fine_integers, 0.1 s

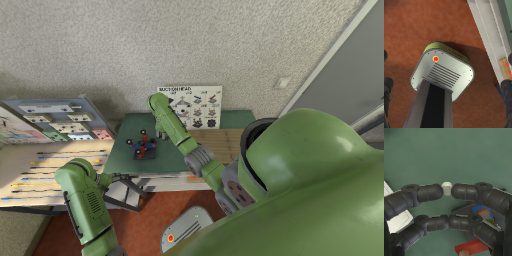R 537 -171 120, 0 -1 -100, -53 85 -1, 6, tips 19 -12 130, 18 11 131, -18 6 129, -18 -6 129. L 435 190 70, 0 0 -100, 48 -88 0, 126, tips 18 74 147, 18 -74 147, -18 -74 147, -18 74 147. Base. Head -35 52. Camera 95 -43 746, 51 -36 -79, -57 -82 0
53725,-17131,12035,8643,-30133,134,648,1863,-1158,13030,1842,1090,13060,-1842,606,12945,-1842,-619,12935,43535,19044,6978,-30426,-7771,14,12610,1842,7400,14657,1842,-7407,14654,-1842,-7407,14654,-1842,7407,14654,0,0,0,-6097,9012

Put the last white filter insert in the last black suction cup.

55471,-12339,13288,8780,-30146,42,0,1862,-779,12822,1842,445,12689,-1842,200,12710,-1842,-219,12699,43528,19039,6974,-30437,-7774,26,12610,1842,7400,14657,1842,-7409,14653,-1842,-7409,14653,-1842,7408,14653,0,1,-2,-6093,9013
